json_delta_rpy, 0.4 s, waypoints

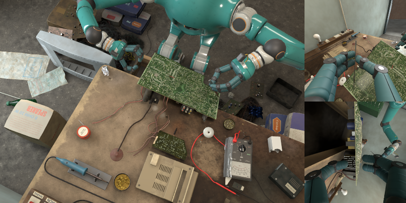R 518 -107 768, 6 95 -29, -47 28 84, 30, tips 0 -24 129, 12 23 131, -12 23 130. L 572 218 926, 72 -61 -34, -69 -69 -21, 0, tips 0 7 145, 12 -7 146, -12 -7 146. Camera 1040 192 1766, -35 -16 -92, -41 91 -1

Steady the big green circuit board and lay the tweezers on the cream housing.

{"right": {"position": {"x": -3.4, "y": 2.9, "z": -6.0}, "rotation": {"roll": -0.9, "pitch": 1.5, "yaw": -0.5}, "grip": 0.23, "thumb": {"thumb_x": 0.0, "thumb_y": 0.4, "thumb_z": 0.7}, "index": {"index_x": 0.0, "index_y": 0.1, "index_z": -0.1}, "middle": {"middle_x": 0.0, "middle_y": -0.5, "middle_z": -0.1}}, "left": {"position": {"x": 12.6, "y": 1.3, "z": 12.0}, "rotation": {"roll": 1.2, "pitch": -9.8, "yaw": -12.0}, "thumb": {"thumb_x": 0.0, "thumb_y": -10.0, "thumb_z": -4.6}, "index": {"index_x": 0.0, "index_y": 7.8, "index_z": -3.5}, "middle": {"middle_x": 0.0, "middle_y": 7.1, "middle_z": -3.0}}}
